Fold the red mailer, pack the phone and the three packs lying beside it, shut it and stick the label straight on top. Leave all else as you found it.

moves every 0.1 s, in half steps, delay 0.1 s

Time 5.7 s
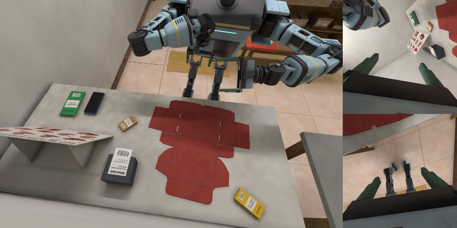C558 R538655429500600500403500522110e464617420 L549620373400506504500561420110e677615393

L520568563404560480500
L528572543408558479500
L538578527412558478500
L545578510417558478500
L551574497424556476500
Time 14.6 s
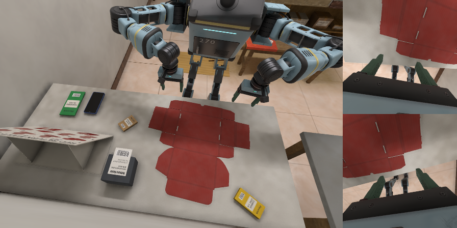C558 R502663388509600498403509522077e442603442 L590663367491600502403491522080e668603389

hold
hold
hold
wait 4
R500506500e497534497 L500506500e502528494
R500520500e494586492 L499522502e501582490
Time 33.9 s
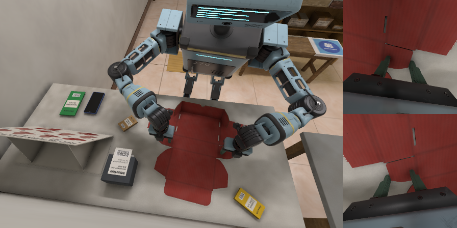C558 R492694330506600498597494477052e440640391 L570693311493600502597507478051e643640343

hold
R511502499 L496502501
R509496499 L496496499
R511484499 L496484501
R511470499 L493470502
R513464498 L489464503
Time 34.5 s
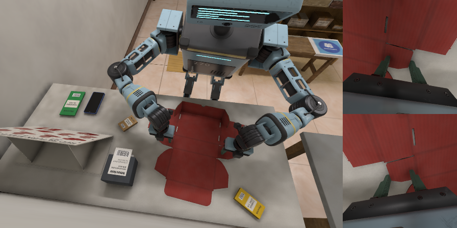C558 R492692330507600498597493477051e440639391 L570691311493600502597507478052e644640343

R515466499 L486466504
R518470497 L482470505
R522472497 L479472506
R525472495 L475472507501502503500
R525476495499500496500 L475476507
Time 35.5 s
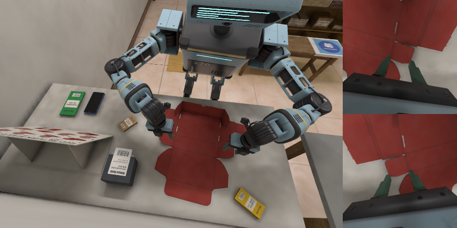C558 R492682330524597497595476478050e437636393 L570681311477597508594525477050e646637344

R486546504510492455491 L513544498531508535491
R513526500518488464500 L488526505533514523500
R530502497524484472482 L473504512534516513481
R532484498532478479500 L472484514538520506500
R530476503540474481488 L476476517544526501488
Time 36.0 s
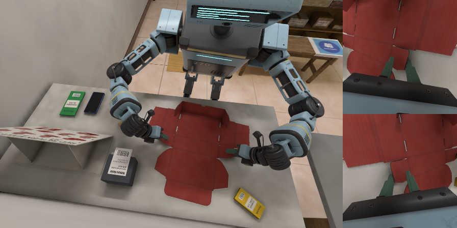C558 R493688331555582515583447481032e436646397 L570688312458582539583552481031e649647347

R529474507541472484500 L476476517544530495500
R529478509540472487480 L477478520540528492480e394478477
R515490507525480493500 L491488514525518493500e435482488
R496502505 L508500502509506499500e482494496
R496504505 L506504502502502501500
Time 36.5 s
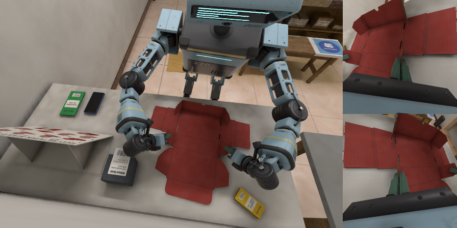C558 R498684332557565550580444481002e454644381 L566683316471565570581556482003e626644341

hold
hold
hold
R496500507480496498500 L508500507483504513500
R495498515458494493500 L513498512466506527500
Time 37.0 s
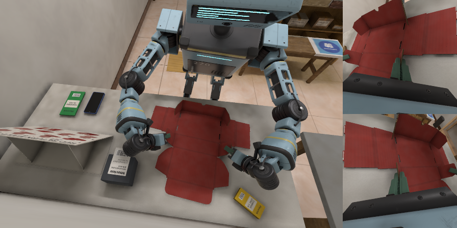C558 R498684332558566548580443482002e453645381 L566684316470566569580557481002e626644341

R496494520446492491500 L517494518456508532500
R493496521439488489500 L517494518450512539500
R489502520429484486500 L518498516444518545500
R488506519425476485500 L519504514441526548500
R488508517423468484500 L519508512440532550500
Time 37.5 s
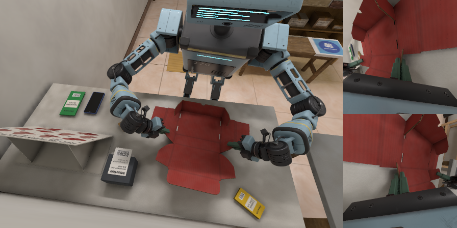C558 R497684337566574513570433524002e435649400 L570683320446574540553567448002e653648349

R488512513423462486500 L517510507439540548500
R488512511421458490500 L514508502434544544500
R489512507422454496500 L512508502430548541500
R490510505420450502500e489514534 L510508501427550538500
R493506502419448510500 L506504500426554529500e517510520
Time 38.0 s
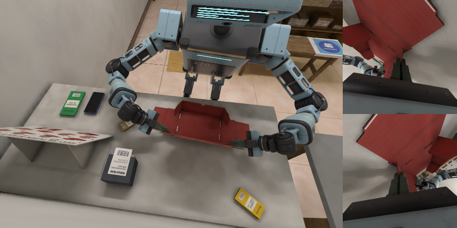C558 R495686340577563489540466585002e427657417 L573685322427564524499534406002e668656361

R493504502421450519500 L504500499422552521500
R495502503421452525500 L504498501418548514500
R499502504421456531500 L503500503415544509500
R499500508421464536500 L503498505414538506500
R501502511423470536500 L503498509415530502500
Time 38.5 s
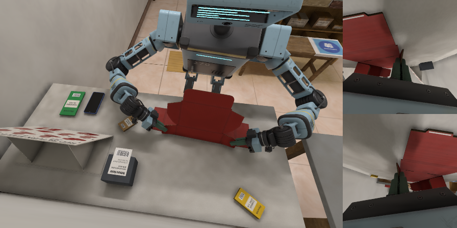C558 R495685341573564475497538592002e425659424 L573685323424565510457462418002e673658366

R501504515425476539500 L504498514415522502500
R501504515434482536500 L504500514426518502500
R499502510464490522500 L503498509458512501500
R494502498496498505500 L503498497496504499500
R488504479536508486500 L500500479538494500500e479500472
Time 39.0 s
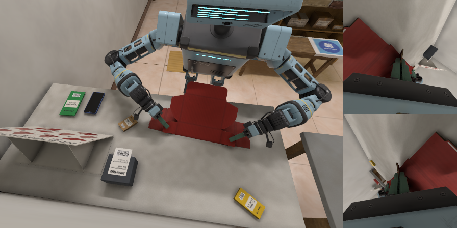C558 R497685344563562453471575560002e421657435 L573685327423562485448426458002e681657375

R483504467564516472500 L499500464568486499500e458504453
R482504463575522467500 L499500458581480496500e447506448
R483504461579526469500 L499502458584474493500
R484506464581532471500 L498504460585468491500
R484506464582538474500 L496504459584462487500
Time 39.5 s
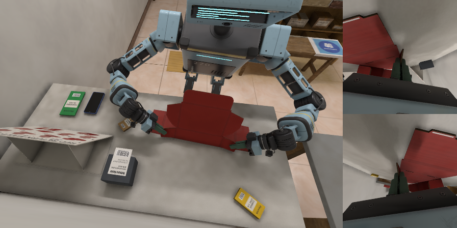C558 R494686336574564479501530595002e426660421 L572685318425564514459470414002e670658364

R486504464583542478500e523486447 L496502461582456480500
R487504469573540483500 L498502468572460479500
R490502480542526493500 L500502481542476486500
R494502492513512498500
hold
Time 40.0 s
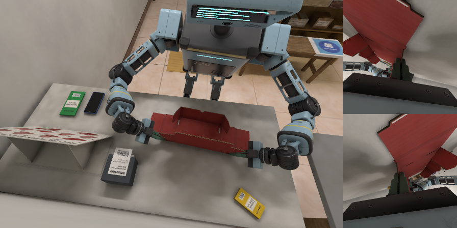C558 R492686329579561494528473592002e432658408 L571685311426561529486527405002e659657356

hold
R494502498500504500505 L503500497501494498505
R496502501502512501500 L504498508499470491500
R497500503501522504500 L505496518497444484500
R500500506500524506500 L502494526495436482500
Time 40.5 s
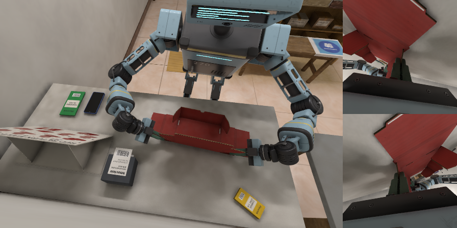C558 R492686329578562490533472590002e432658409 L571685312425564517501527404002e662657357

R499500508500524506500 L499494523495440482500
R498502506503522505500 L496496520497442482500
R498502506503520505500 L491496520497442482500
R498502506503520505500 L489498520497444482500e487506489
R500502506502522507500 L486498519497440482500
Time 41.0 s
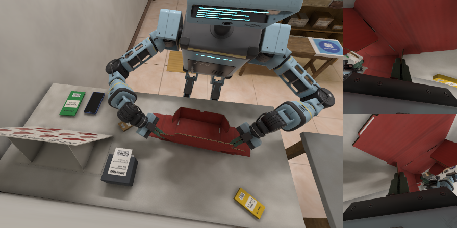C558 R493685332571566476551474582002e427656416 L569683318439575476555519419003e673651363

R500502506502524507500 L482498517495436482500
R500502506502526507500 L477498514495434482500
R503502505504526508500 L474498510496432480500
R503502505504524508500 L472500510496430480500e371506442
R503502505502524507500 L470502507496430480500e370474442
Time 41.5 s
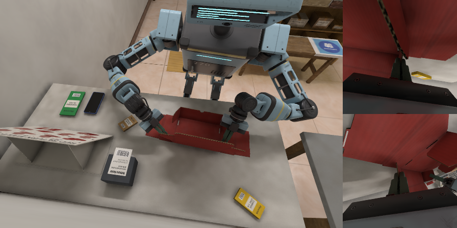C558 R495684333561570463569477569002e424654420 L563683323477581446594504465003e654658353

R504502506502526507500 L472502504498432480500e369454450
R505502504504526506500 L472504504498434480500e373430457
R505502504504524506500 L471504499498434480500e372394466
R505502504504524508500 L472506495496432480500e374384481
R507502504504526508500 L474506490496432480500e378406501
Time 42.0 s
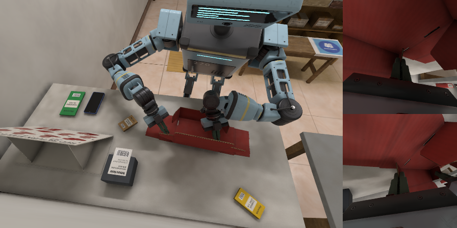C558 R496684335547574452583480552003e423652422 L556683323529578445595486529003e619642340

R508504502502524507500 L476506488495438482500e390436515
R504504501503516503500 L486504491497462489500e433468514
R502504501503510503500 L497502497499492497500e482482505
R510506501506528508500 L509500505502526507500e530462493
R520504504506552514500 L518498510505550512500e567454486
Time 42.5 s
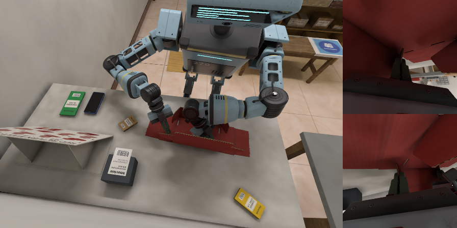C558 R498683336535577446591484538003e424653419 L552684321553573456578479559003e597626341

R528504503507566519500 L524498510505562516500
R530506499507570519500 L527498507505564516500
R531506495507570517500e592514391 L530498503505564516500
R529508495507570517500e592482391 L530500499505564516500
R526508490507570519500e597458394 L529500495508564515500
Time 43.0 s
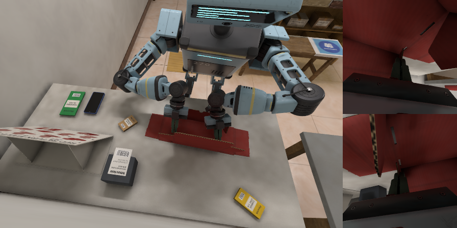C558 R505683336488581442598499479002e440658398 L558683324509579440600493505003e622618339

R527510488507570519500e599428401 L530500493508564515500
R526510483507570519500e598394410 L528500490505564516500
R521510481507570519500e604382424 L527502488505564516500
R515510480507566519500e606406446 L524502485505560516500
R512510481507562517500e605434462 L523502482505556516500
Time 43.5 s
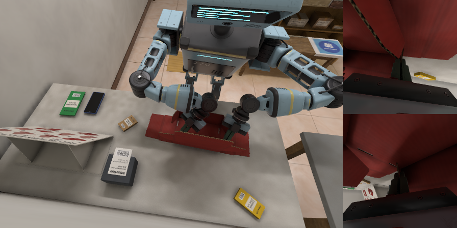C558 R512684332444576468564516425002e466637373 L565683322462580453584509447003e657618348

R507508485505544512500e576462478 L516502484503540511500
R502506494502520507500e538486491 L508500488
R494502506501488498500e489474503 L502500494500498500500
R488500517499458491500e445446514 L499498497499490497500
R481500521499442485500e419446524 L496498499499484497500
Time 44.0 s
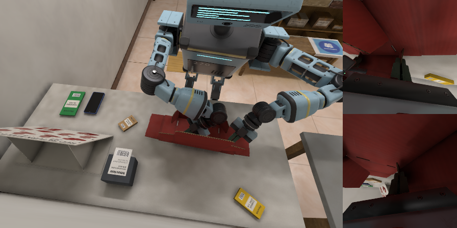C558 R513684330436574479550519416002e480625368 L568683321448578465569515430003e669618355

R479500521499438485500e405460535 L496498499499482497500
R476500517499438485500 L496498499499484497500
R474500515499438483500 L496498501497484495500
R473502512497436482500 L497498501499484496500
R472502510497436482500e388498582 L496498501499484497500
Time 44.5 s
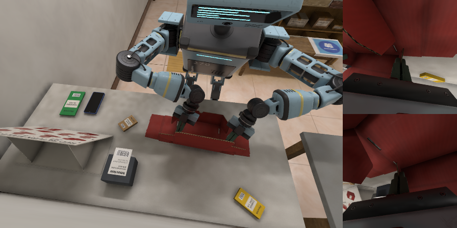C558 R508683335471580448591506458002e455615378 L566683321456579458579511440003e665618352

R470502507497438484500e396500591 L495500503499484497500
R469504505497438484500e406508598 L495498503499484496500e477492486
R478502503498454487500 L497498501499488497500
L498498499
R498502499501496498500
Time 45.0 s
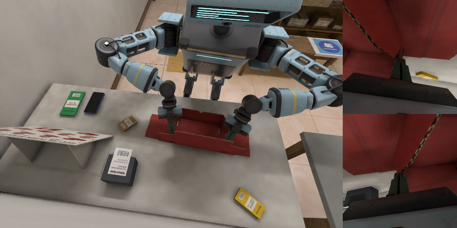C558 R502683337511580440599492507002e430616401 L565682322463580452586508449003e660618349

hold
hold
R498502499500500500531 L500500500500498500531
hold
hold
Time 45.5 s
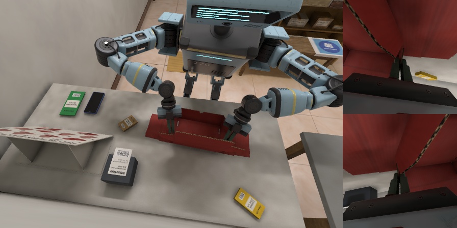C558 R502683337511580441599492508012e429616402 L565682322464580452586508450014e659618349

hold
R500498500500500500517 L500500500500500500516
R496474520 L512476514501502498500
R491438548502498501500 L530438537
R487426561506478513500e477446553 L541426549498522487500
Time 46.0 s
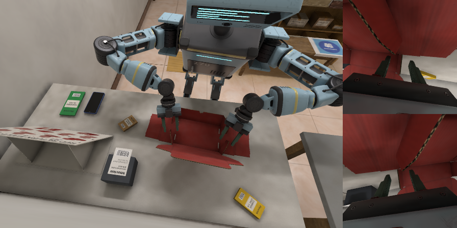C558 R501680339511580441599492508050e428616403 L567679324464580452586508449050e661617350

R479444558513450531500e484440551 L545446542498550466500
R472462548518434543500e488448544 L547464530498568453500
R468472542519428546500e495460534 L549472524497572451500
R463474543519426546500e495476530 L552474521497574451500
R462476540520422548500e493500517 L553478519498576447500e509486511
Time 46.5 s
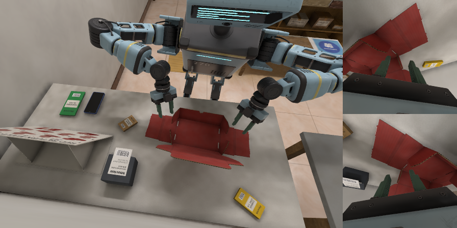C558 R494667353510590457581518556050e424603416 L580666333472590466548482414050e670605359

R462482534522420549500e495508503 L548484513498580447500
R465492524521420547500 L541490505497582451500
R468496515517416539500 L536494499497584457500e497504497
R472500508513412525500e491518510 L529500495501588471500e512526502
R474504502510410514500e483534520 L524504491505590485500e524530510
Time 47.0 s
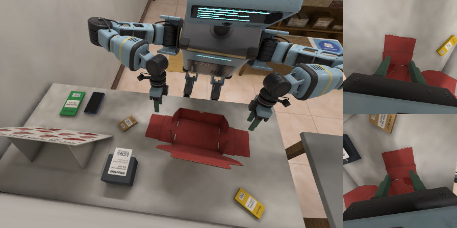C558 R484663360498597475509525596050e423602418 L591662335491597477466475409050e671602361

R478508497508410507500e486530519 L519508487506590489500e522522511
R477512493508410507500e490520512 L518512485506590489500e513518506
R476516488508408507500e496516501 L515516480506592489500e503516499
R478520483510406507500e502512488 L512520475506594489500e493516489
R480524477510404507500e509510473 L508526469507596490500e483510482
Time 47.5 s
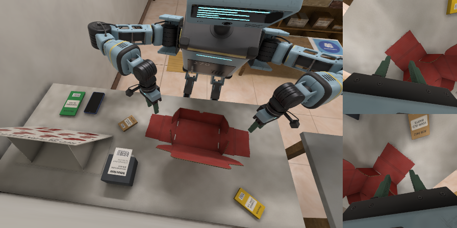C558 R478666359508599487432515572050e420609422 L596665331487599492407485465050e676609362

R482530471510402507500e514510463 L503530465507598490500
R486524477507428504500 L500524473504572493500
R493512489503468503500 L500512487501532496500
R499500497 L501500498
hold
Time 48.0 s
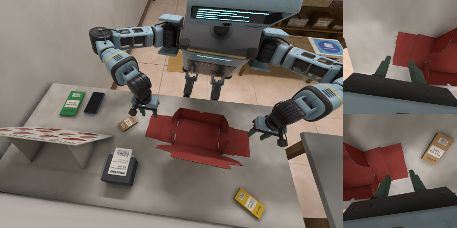C558 R474672353508600499403508522050e422612415 L597671325492600503403492523050e671611357

R500502500 L500502500
R499538496 L497538501500498500500
R499588491500498500500 L495588503
R501602492 L493602502500498500500
R500582494e504528489 L493582502499496502500e493528489
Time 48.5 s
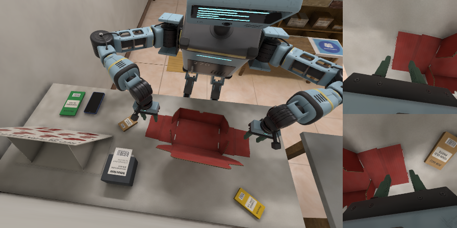C558 R474684353508600499403508521050e422615413 L596683326492600502403492522050e670615356

R501552498498500499500 L497550503
R503532499 L499532502
R511516497 L489516501
R521506494 L478506503
R523506495 L477504505
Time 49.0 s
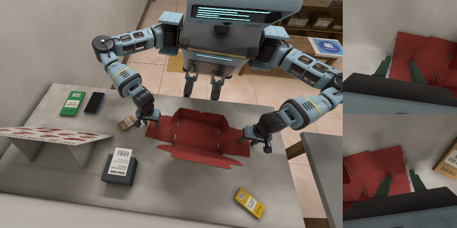C558 R476694352508600498403508521051e423620411 L595693326492600502402492520050e668620355

hold
R513504498499498496500
hold
R511504497
L493502502
R509500497 L496500501501502503500
R509492497499500497500 L496490501500502500500
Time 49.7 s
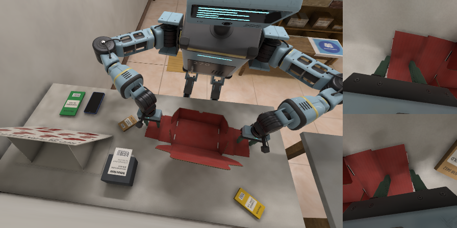C558 R476694352506600499402506521052e424620409 L593693326493600501402493520051e667620353

R511480497499500502500 L493478502499500496500
R513470498500500506500 L489470503498500493500
R515470499502500507500 L486470504498500493500
R518472497502500507500 L482472505498500493500
R522474497502500507500 L479474506499502491500
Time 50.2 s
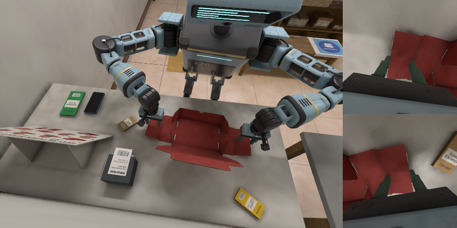C558 R478688351499600500402499521052e426617407 L593687326500600500402501520051e664617352

R524476497502500507500 L477476505498502493500
R525478495500500506500e520476477 L475480507499500496500e472476489
R516478497498500493500 L484480503502500507500e499486502
R500478500494498473500 L500480500505502525500
R477488505491500462500 L522488497509502538500
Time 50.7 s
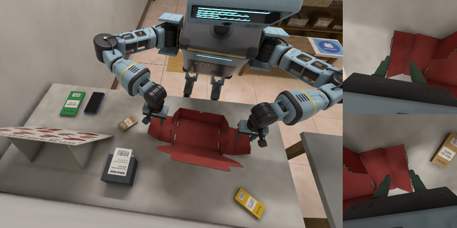C558 R481682351494600501402494521051e429612402 L589682327506600499402506520050e658612349

R459502510491500457500 L542502493509500543500
R464508507493500468500 L536508493507500532500
R482504503 L518504495
R496500501499500497500
R500500500
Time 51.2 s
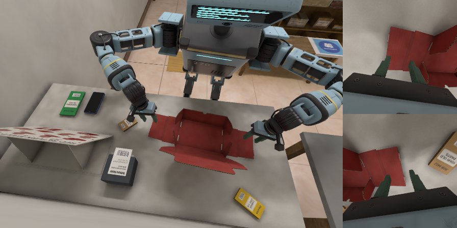C558 R474682352522597495405522520050e420619418 L596681326478598505405478521050e675618360

hold
R509508499500502494500 L513508492502500507500
R518520497497502482500 L533520481505502518500
R518534497495502475500 L533534483507502525500
R511542499493500470487 L513542494505502529488
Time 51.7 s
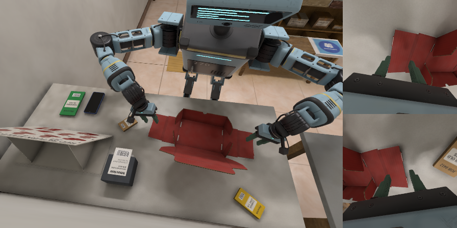C558 R477685352530595494407531521050e419620419 L600684323470595507407469521050e678621363

R514526496492500466500 L487526502506500533500
R528498492491500462474 L468496507509500538475
R537472491489500461500 L464474507511500539500e511506512
R532462493491500463477e493506521 L468464509509500537476
R516474497493500475500 L484472503505500525500
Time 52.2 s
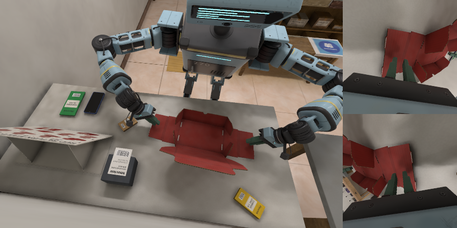C558 R483686350559580487422561517009e417628425 L595685324441580514422440517010e683627368

R498494499 L503494499503500511500
R493506502 L507506498
hold
hold
R497492503507500525540 L506494500494500473540
